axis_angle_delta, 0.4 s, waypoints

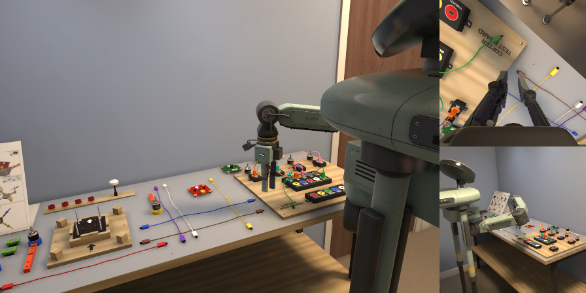R 616 32 96, 0 0 -100, -59 81 0, 21. Base. Camera -175 512 539, 88 -35 -31, -39 -92 -5

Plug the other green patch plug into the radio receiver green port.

position: -0.6 -4.1 2.0; rotation: -0.01 0.00 1.00 47.5
base: 0.1 0.0 0.0
